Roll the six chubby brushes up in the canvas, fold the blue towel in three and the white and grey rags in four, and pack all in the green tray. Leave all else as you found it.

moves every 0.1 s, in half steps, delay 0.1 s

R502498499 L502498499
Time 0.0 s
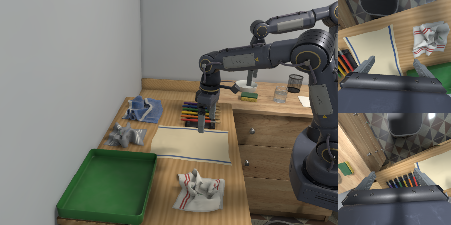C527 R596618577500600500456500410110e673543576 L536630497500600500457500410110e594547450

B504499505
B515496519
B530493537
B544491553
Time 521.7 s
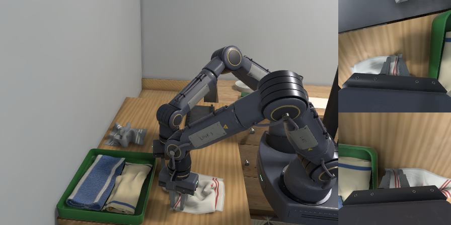C527 R502670477500600500600500508023e554577525 L509670435500600500407500538022e562561406

R502504501500500500497 L502500501500500500497
hold
R502504501500498500497 L502500501500500500497
hold
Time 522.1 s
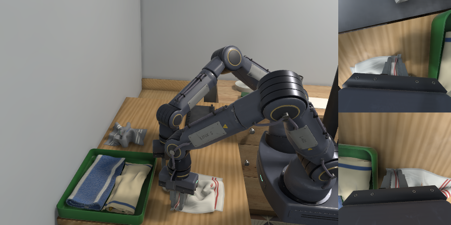C527 R502670477500600500600500508018e554577525 L509670435500600500407500538017e562561406

R503504503500500500497 L502500501500500500497
hold
R502504501500500500497 L502500501500500500497
hold
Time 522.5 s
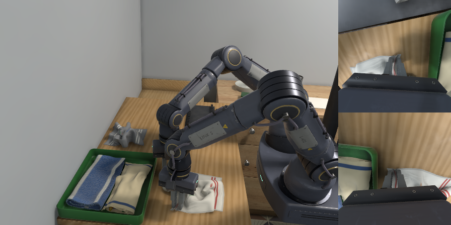C527 R502670477500600500600500508011e554577525 L509670435500600500407500538007e562561406

R502504501500500500497 L502500501500500500497
hold
R502504501500500500497
hold
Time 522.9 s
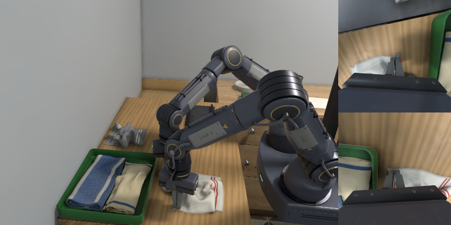C527 R502670477500600500600500508007e554577525 L509670435500600500407500538003e562561406

hold
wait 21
R505498503500500500497 L501494502500500500497
R507490504500502500500 L500486500500498500500
R509474504500504500500 L498472501500494500500
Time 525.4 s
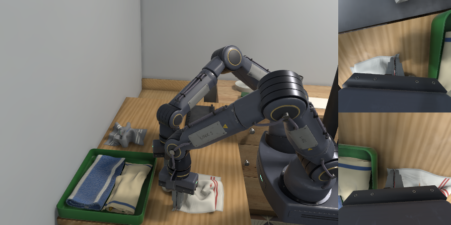C527 R502670477500600500600500508003e555577525 L509670435500600500407500537003e562561406

R512458505500506500504 L498460499500492500504
R513446509500508500500 L496448499500490500500
R513440511500510500500 L494440500501490502500
R512436513499510502500 L493436504499490502500
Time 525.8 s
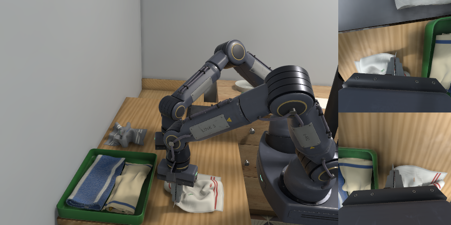C527 R504660479500600500600500502002e559571527 L507659434500600500405500531003e567557406

R511438516499508504500 L489438507499490504500
R507438519501506504500 L490438509501492504500
R505438519501508504500 L490440509501494504500
R505438519499508504500 L488438509502494506500
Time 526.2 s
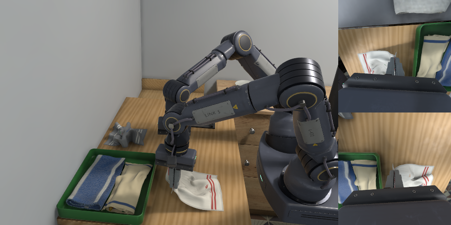C527 R506648481497600500600503498002e563565530 L505648435498600501403498526003e570554407

R506438521499508504500 L488438509502492506500
R504440522499506504500 L488438509502492506500
R502440522502506506500 L487440512501492504500
R500440523502506506500 L487440514502494506500
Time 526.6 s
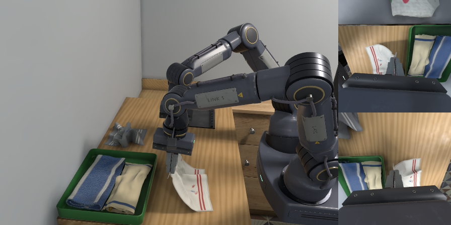C527 R506636486494600500599506492002e569559533 L502635437494600502402494520003e575551408

R498438523502506506500 L485440514500496506500
R496440524500506506500 L485440514500496506500
R494442524500506506500 L484442517502494506500
R494446522502504506500 L487446514502494506500
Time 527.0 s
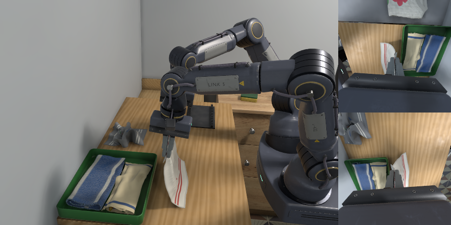C527 R505623490489599501599511488002e573555536 L499623440490599502402490517003e576550410

R495456520501504504500 L489454511
R497468513501502504500 L492466508499498504500
R499480511 L495480505
R501490504501500502500
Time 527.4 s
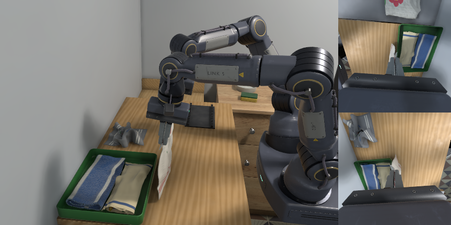C527 R504615494486599502598514486002e576553538 L497615442487599502402487514003e576549411

L501496502
hold
L502498501
hold
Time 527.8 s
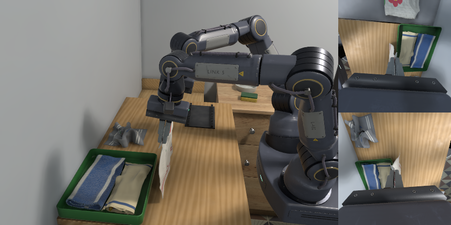C527 R504614494486599502598514486002e577553538 L496614442487599502402486514003e576549411

hold
hold
R502500501 L502500501
hold
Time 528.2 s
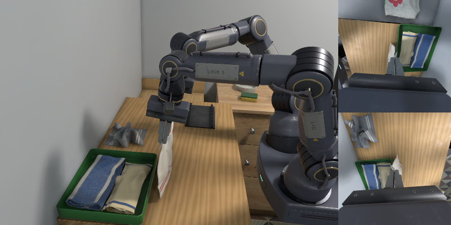C527 R504614494486599502598514486002e577553538 L496614442487599502402486514003e577549411

hold
hold
hold
hold
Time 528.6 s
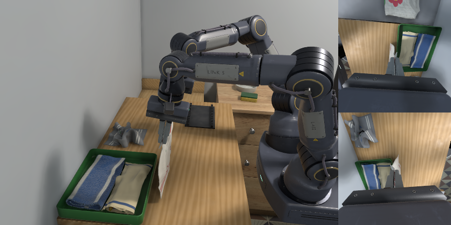C527 R504615494486599502598514486002e577553538 L496614442487599502402486514003e577549411

hold
hold
hold
hold
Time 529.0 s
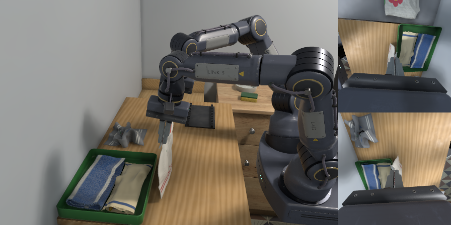C527 R504615494486599502598514486002e577553538 L496614442487599502402486514003e577549411

hold
hold
hold
hold
